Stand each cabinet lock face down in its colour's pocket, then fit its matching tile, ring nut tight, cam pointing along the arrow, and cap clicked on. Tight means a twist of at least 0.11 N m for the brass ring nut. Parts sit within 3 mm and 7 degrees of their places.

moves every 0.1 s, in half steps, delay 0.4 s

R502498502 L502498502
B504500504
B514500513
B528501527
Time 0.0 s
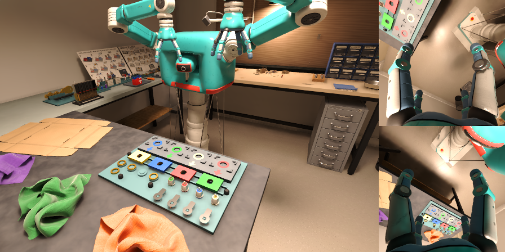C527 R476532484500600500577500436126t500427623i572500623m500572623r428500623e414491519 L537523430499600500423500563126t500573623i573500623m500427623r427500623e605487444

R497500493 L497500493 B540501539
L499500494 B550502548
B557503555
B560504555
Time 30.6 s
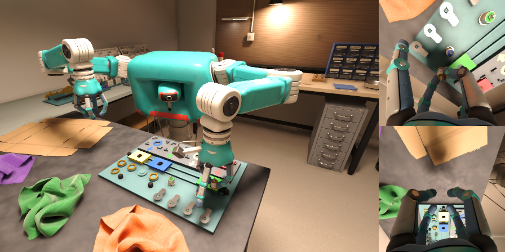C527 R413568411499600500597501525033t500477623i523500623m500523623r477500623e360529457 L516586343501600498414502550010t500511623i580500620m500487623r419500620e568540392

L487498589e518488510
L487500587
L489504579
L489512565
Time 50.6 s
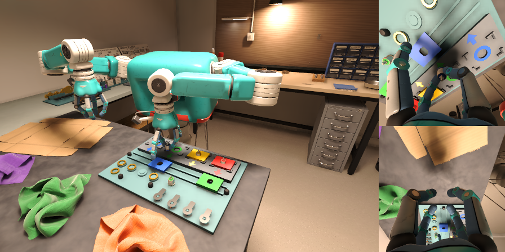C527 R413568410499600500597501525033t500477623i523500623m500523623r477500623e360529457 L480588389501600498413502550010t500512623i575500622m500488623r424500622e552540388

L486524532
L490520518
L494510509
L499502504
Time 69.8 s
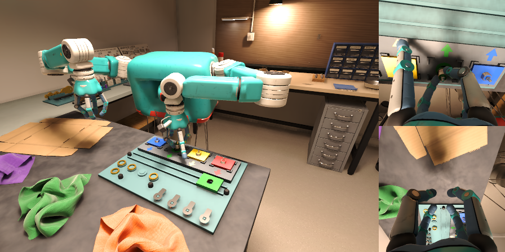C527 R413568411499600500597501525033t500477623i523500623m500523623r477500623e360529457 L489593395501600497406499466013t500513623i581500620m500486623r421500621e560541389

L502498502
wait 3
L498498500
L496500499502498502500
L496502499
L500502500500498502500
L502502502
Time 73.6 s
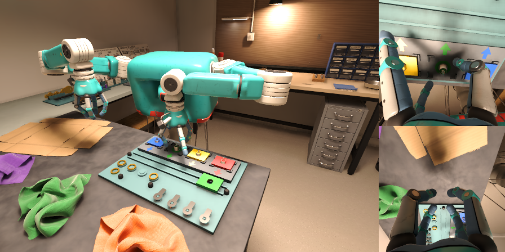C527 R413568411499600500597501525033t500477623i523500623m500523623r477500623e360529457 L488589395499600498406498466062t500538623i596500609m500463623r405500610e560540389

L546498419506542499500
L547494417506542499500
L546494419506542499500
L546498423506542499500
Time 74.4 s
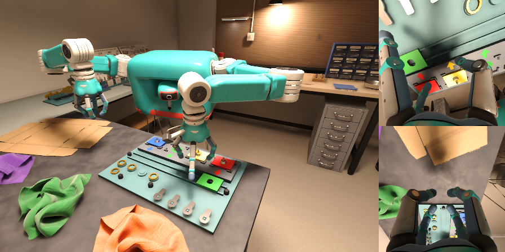C527 R413568411499600500597501525033t500477623i523500623m500523623r477500623e360528457 L506586366502600508401501515068t500541623i596500608m500460623r404500608e569539392

L509518485500510500500
L503510493
hold
hold
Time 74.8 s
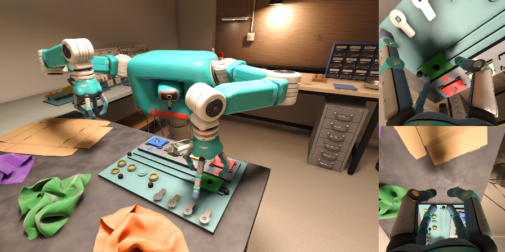C527 R413568411499600500597501525033t500477623i523500623m500523623r477500623e360528457 L513589354506599511406502535068t500541623i596500608m500460623r404500608e568541391

L502498502
hold
hold
L500496502
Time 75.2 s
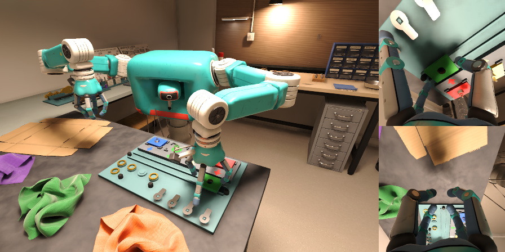C527 R413568411499600500597501525033t500477623i523500623m500523623r477500623e360528457 L514592353506599511408501538068t500541623i596500608m500460623r404500608e567542391

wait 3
L506500503500500498500
L507504505
L507506505
L504508503
L500514500
L500516500
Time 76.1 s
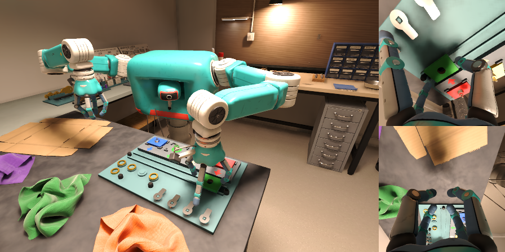C527 R413568411499600500597501525033t500477623i523500623m500523623r477500623e360528457 L514592353506599511408502538068t500541623i596500608m500460623r404500608e567542391

L502512502
L502506502
hold
hold
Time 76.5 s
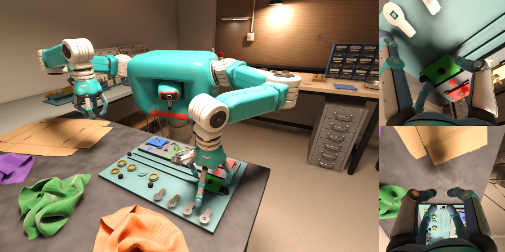C527 R413568411499600500597501525033t500477623i523500623m500523623r477500623e360528457 L515595353507599511408502538068t500541623i596500608m500460623r404500608e568544391

Lt500495500m500504500
L500498502m500505500
Lt500495500
Lt500499500m500501500
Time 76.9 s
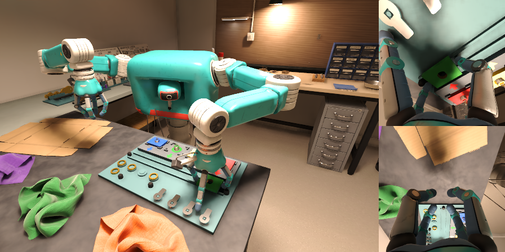C527 R413568411499600500597501525033t500477623i523500623m500523623r477500623e360528457 L515597353507599511408502538068t500541623i596500608m500460623r404500608e568545391

Lt500494499i499500501m500509499r501500501
Lt500489497i496500503m500516496r504500504
Lt500486496i494500505m500521495r505500504
Lr505500504
Lt500486496i495500504m500521494r505500504
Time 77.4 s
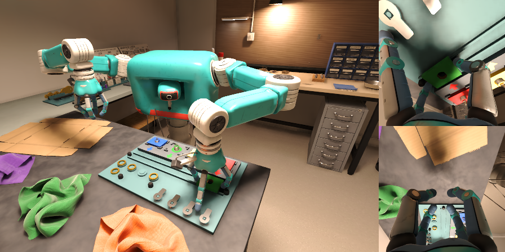C527 R413568411499600500597501525033t500477623i523500623m500523623r477500623e360528457 L515597353507599511408502538062t500537624i596500608m500461623r404500608e568545391

L502498500i495500504r505500504
Li494500504r506500504
Li494500504r506500504
Lm500520495r506500504
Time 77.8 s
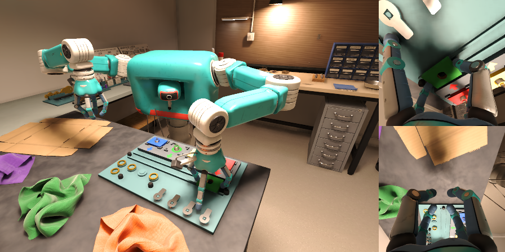C527 R413568411499600500597501525033t500477623i523500623m500523623r477500623e360528457 L515597353507599511408502538059t500536623i591500613m500463623r409500613e568545391

L500490502i495500503r506500503
L500478502
L499462504
L496448509i498500501r505500502
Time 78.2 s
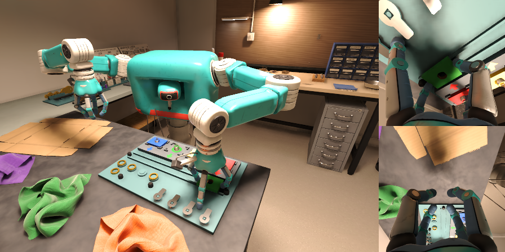C527 R413568411499600500597501525033t500477623i523500623m500523623r477500623e360528457 L515597353507599511408502538059t500536623i585500617m500463623r415500617e568545391

L488452522
L480476539
L469494555i498500501
L460498572500500498500
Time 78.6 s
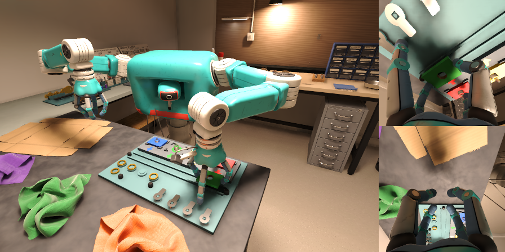C527 R413568411499600500597501525033t500477623i523500623m500523623r477500623e360528457 L515592354507599511408502538059t500536623i581500620m500463623r420500620e568543391

L454498581
L453498585
L455500585
L455500583
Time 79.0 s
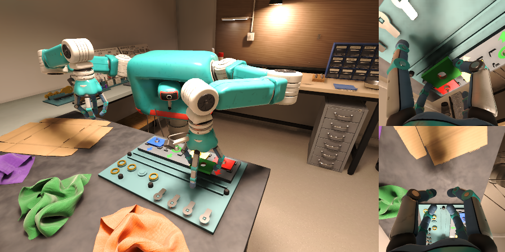C527 R413568411499600500597501525033t500477623i523500623m500523623r477500623e360528457 L509588363507599511408502538059t500536623i579500620m500463623r424500621e568541392

L456500577
L462500568
L472502552
L481504537
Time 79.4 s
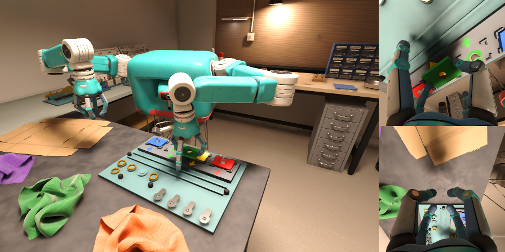C527 R413568411499600500597501525033t500477623i523500623m500523623r477500623e360528457 L498588381507599510408503538059t500536623i579500621m500463623r424500621e565541390

L487510524
L493514513
L499514506
L500512502
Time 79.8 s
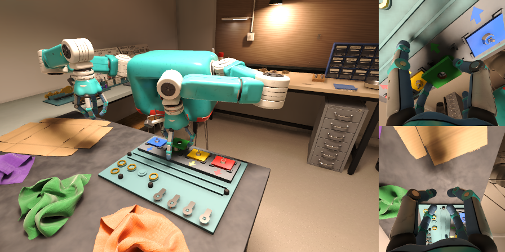C527 R413568411499600500597501525033t500477623i523500623m500523623r477500623e360528457 L490589394507599510408503538059t500536623i579500621m500463623r424500621e558542389

L500508500i499500500m500520494
Lt500491499m500511497
L502498502t500493499i499500500m500508498
Lt500493499i498500501m500506499
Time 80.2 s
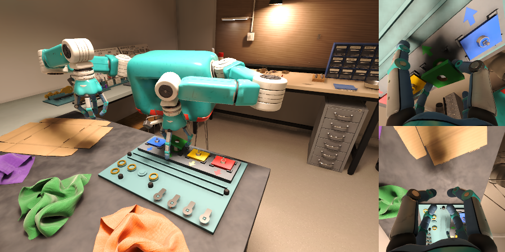C527 R413568411499600500597501525033t500477623i523500623m500523623r477500623e360528457 L489592396507599510408502538042t500528621i579500621m500472621r424500621e557544388

Lt500498500m500501501
Lt500504503i502500499m500494504r497500499
Li506500497r494500497
Lt500500501i508500496m500499501r492500496
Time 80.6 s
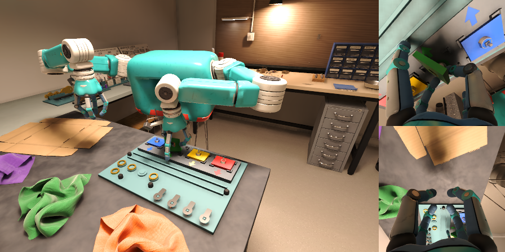C527 R413568411499600500597501525033t500477623i523500623m500523623r477500623e360528457 L489593396507599510408502538017t500517619i577500621m500486617r424500621e556545388

Lt500496499m500504499
Lt500494498i503500498m500506498r497500499
Lt500499502i513500490m500499503r486500490
Lt500505503m500492504r488500491
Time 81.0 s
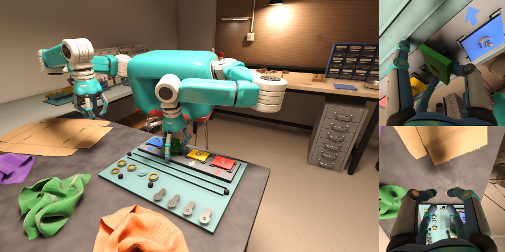C527 R413568411499600500597501525033t500477623i523500623m500523623r477500623e360528457 L489593396507599510408502538023t500519621i579500620m500482620r421500620e557545388

Lt500517503i510500492m500482504
L501496504t500524501i505500496m500476501r495500496
Lt500521500m500479500
L499494504
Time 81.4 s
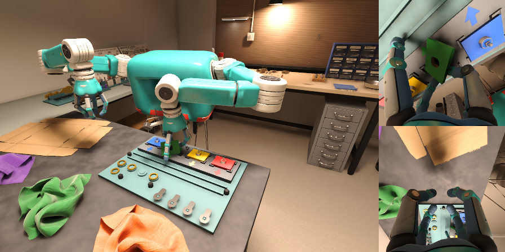C527 R413568411499600500597501525033t500477623i523500623m500523623r477500623e360528457 L489593396507599510408502538017t500515621i588500615m500485621r411500614e557545388

L499494504
hold
L501494504
L501492504
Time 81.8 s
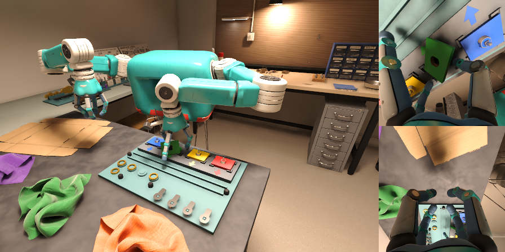C527 R413568411499600500597501525033t500477623i523500623m500523623r477500623e360528457 L489593396507599510408502538062t500539623i596500609m500463623r403500608e557545388

L501488504
L500482502
L500474500
L500470500
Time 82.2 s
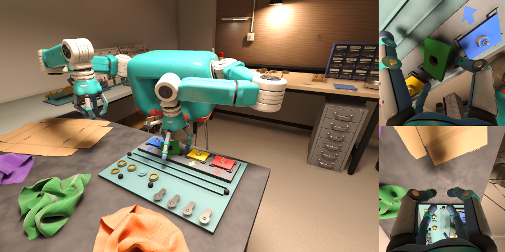C527 R413568411499600500597501525033t500477623i523500623m500523623r477500623e360528457 L489592397507599511408502538070t500542623i596500608m500458623r403500608e556544388

L498474500500494500500
L495480495500484500500
L492486490502470500500
L486492487504458501500
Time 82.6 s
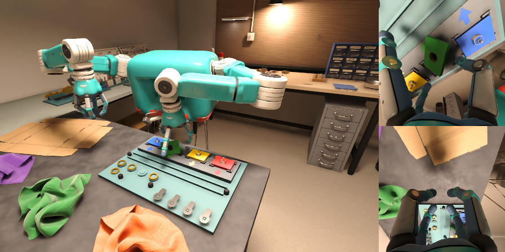C527 R413568411499600500597501525033t500477623i523500623m500523623r477500623e360528457 L488588397507599510408502538070t500542623i596500609m500458623r403500608e556542388

L483496484504450501500
L483500484502450498500
L486504487502458500500
L491508492502470500500
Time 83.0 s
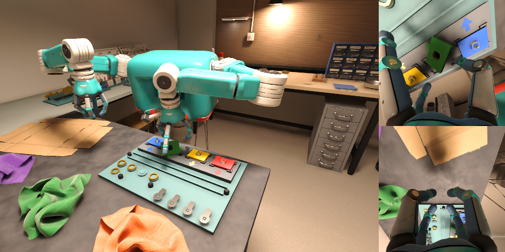C527 R413568411499600500597501525033t500477623i523500623m500523623r477500623e360528457 L487585395504599512403501522070t500542623i596500609m500458623r403500608e556540388

L497510495500484500500
L498510500
L500506502
L502502502500500500500
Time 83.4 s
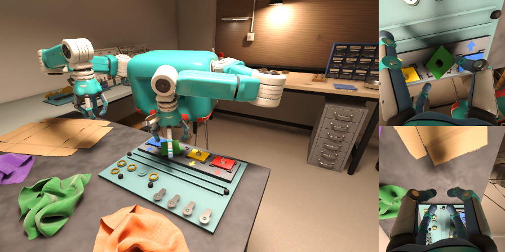C527 R413568411499600500597501525033t500477623i523500623m500523623r477500623e360528457 L483585392499599515401501488070t500542623i596500609m500458623r403500608e555541388

hold
hold
hold
L500504498504496501500t500499500m500502500
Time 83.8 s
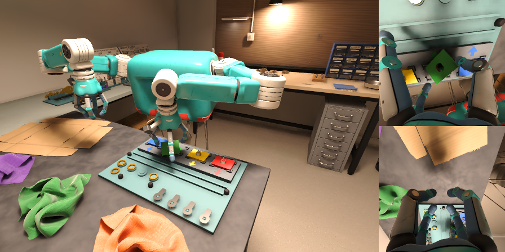C527 R413568411499600500597501525033t500477623i523500623m500523623r477500623e360528457 L483588391498599515401501484070t500542623i596500609m500458623r403500608e555542388

L501512496506492501500t500495499i498500502m500508499r502500502
L500516498t500498500i500500501m500503500r501500500
L500516502t500501500m500499500
L500512502t500502501i501500499r499500499
L500506500r498500498
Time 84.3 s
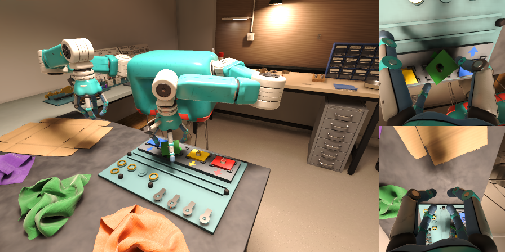C527 R413568411499600500597501525033t500477623i523500623m500523623r477500623e360528457 L483588391498599516402501483070t500542623i596500609m500458623r403500608e555543388

L500502500r498500498
Li502500498r497500497
hold
Lt500495499m500504500r497500497
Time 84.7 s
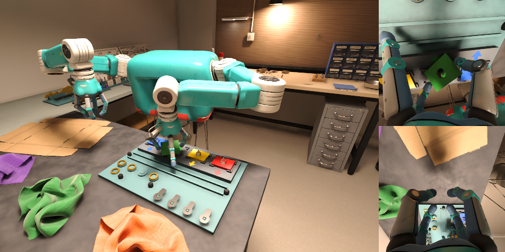C527 R413568411499600500597501525033t500477623i523500623m500523623r477500623e360528457 L483592391497598517402501480066t500540623i595500610m500461623r407500611e556545388

Lm500505500
Lt500495500
Lt500500501m500501500
Lt500496499i501500499m500507499r497500497
Lt500490497i499500501m500514497r499500499
Lt500486496i496500504m500520495r502500502
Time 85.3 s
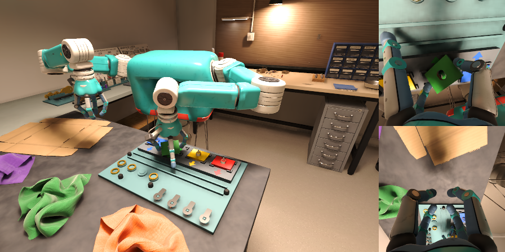C527 R413568411499600500597501525033t500477623i523500623m500523623r477500623e360528457 L483593391497598517402501480062t500537623i595500610m500462623r407500612e556545388

Li494500505r504500503
Lt500486496i494500505m500520494r505500503
Li495500504r504500503
Li496500503r505500503
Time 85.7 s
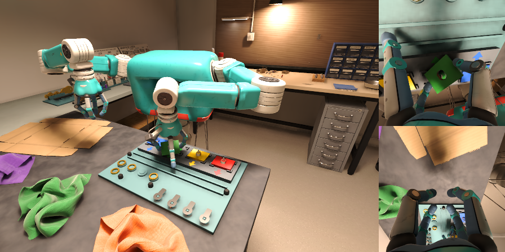C527 R413568411499600500597501525033t500477623i523500623m500523623r477500623e360528457 L483593391497598517402501480059t500536623i594500611m500463623r408500612e556545388

L502496502m500519495r506500504
L502486502i498500501r504500502
L502476502r504500502
L501474496500506500500
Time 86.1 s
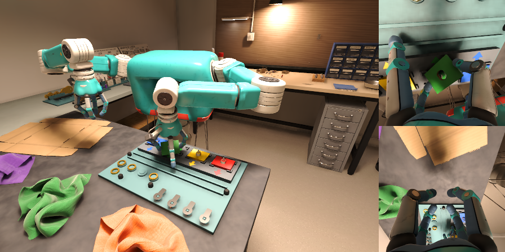C527 R413568411499600500597501525033t500477623i523500623m500523623r477500623e360528457 L483593391497598517402501480058t500536623i587500616m500464623r413500616e556545388

L501478486498516500500i497500502r504500502
L503486466492534500500
L504494446485554501500
L507504434483568503500r503500501
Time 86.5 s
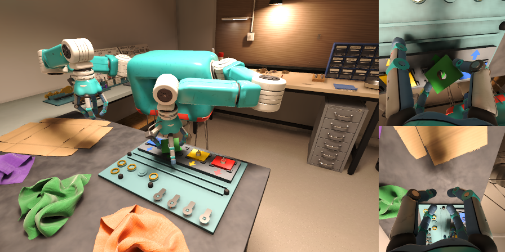C527 R413568411499600500597501525033t500477623i523500623m500523623r477500623e360528457 L483590391497598517402501481058t500536623i584500618m500464623r419500619e556544388

L505510432483570505500i501500500
L505518444487556504500
L505522462491538502500
L504520480493522503500i502500499r501500500
